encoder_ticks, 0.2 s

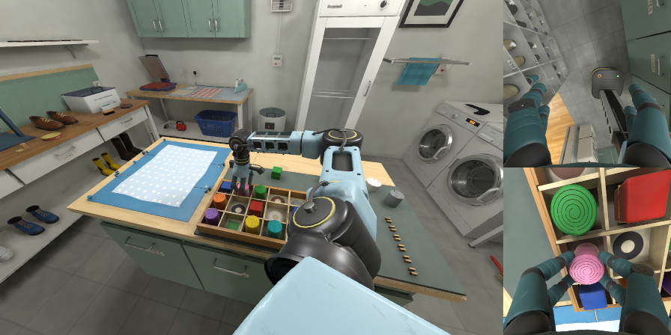R joints 48 89 -59 99 -93 80 90, 404 -485 75, 0 0 -100, -17 99 0, 31, tips 19 -24 130, 19 23 130, -19 24 130, -19 -25 131. L joints 134 67 -103 111 -63 109 -43, 383 285 339, 0 0 -100, 0 -100 0, 112, tips 19 66 131, 19 -66 131, -19 -66 131, -19 66 131. Torso joints 731. Base. Head -57 38. Camera 99 -73 583, 42 -66 -62, -84 -54 0
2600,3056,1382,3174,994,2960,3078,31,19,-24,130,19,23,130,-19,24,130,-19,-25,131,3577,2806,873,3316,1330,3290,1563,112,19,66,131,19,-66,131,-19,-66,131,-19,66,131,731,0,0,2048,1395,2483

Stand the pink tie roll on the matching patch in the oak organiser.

2600,3056,1382,3174,994,2961,3077,32,19,-26,130,19,25,130,-19,26,130,-19,-27,131,3577,2806,873,3315,1330,3290,1563,112,19,66,131,19,-66,131,-19,-66,131,-19,66,131,731,0,0,2048,1396,2483
